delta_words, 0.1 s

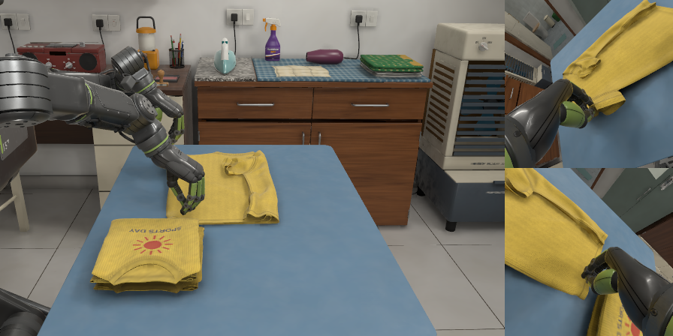R -139 481 982, -9 100 0, 99 9 5, 0, tips 14 52 119, 23 52 125, 4 52 123, -12 49 122, -27 51 110. L -219 442 1278, -8 100 0, -100 -8 -4, 0, tips 17 -46 121, 21 -59 126, 3 -53 123, -12 -51 122, -28 -53 109. Base. Camera 517, 1 37 93, 100 -2 0

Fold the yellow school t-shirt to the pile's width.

R right 2 up 4 tipleft 1t504517490i497485493m500495497r500502500l500502500 L right 9 up 13 tipleft 1t501478489i499520492m501504498r500500500l500501500 B500500500
